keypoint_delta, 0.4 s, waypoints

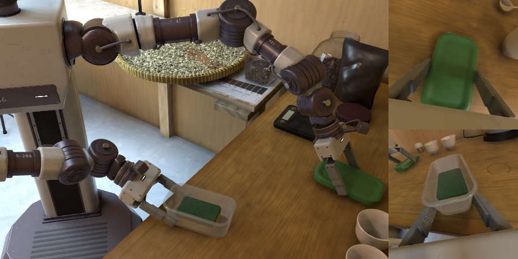R -30 719 641, 85 41 -34, -37 0 -93, 76. L 405 714 742, 46 83 -32, -57 0 -82, 97. Camera 738, 0 60 80, 100 -1 0

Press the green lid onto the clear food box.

R500500500496500491503500510 L454453483509502510492503495
